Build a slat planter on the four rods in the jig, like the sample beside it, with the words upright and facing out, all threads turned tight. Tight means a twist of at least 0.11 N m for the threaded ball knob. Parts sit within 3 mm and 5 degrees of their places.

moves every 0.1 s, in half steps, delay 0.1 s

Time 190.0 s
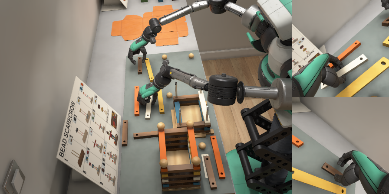C542 R464740596499600498400499496031t515524625i524570625m506570626r490540566l479538560e570673612 L477750522500600501600500492021t515471625i524435626m506435625r491460565l479461559e546674451

Lt500500499i500501499m500505500
L502500500t500493498i499504498m500502499
Lt501483494i498508497m500505497r500500498l500499498
Lt503473491i498512497m499509496r500500497l501500497
Lt503473490i498514496m499511495l501500497
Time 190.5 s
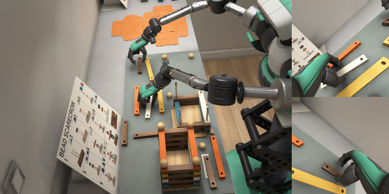C542 R464740596499600498400499496031t515524625i524570625m506570626r490540566l479538560e570673612 L477750522500600501600500492017t515469624i524437625m507437625r491460564l479461558e546674451

Lr499500498l502502499
hold
hold
Ll501502501
hold
Ll502501502
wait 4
L506468494
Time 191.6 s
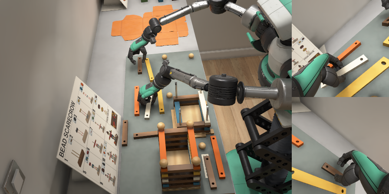C542 R464740596499600498400499496031t515524624i524570625m506570626r490540566l479538560e570673612 L477750522500600501600500492016t514468624i524437626m506437625r490460562l481464558e546674451

L516436486500498500500
L534406472500496500500e510432454
L550400460500494498500
L560394450500494498500
L564398446500494498500
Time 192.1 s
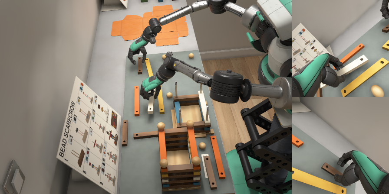C542 R464740596499600498400499496031t515524625i524570625m506570626r490540566l479538560e570673612 L483734517500600502600500495016t514468624i524437626m506437625r490460562l481464558e548663442

L566404444500494500500e538434426
L570410440498494498500e544438428
L578422436498492498500e548448426
L580440434498492498500e548462426
L566476446500492498500
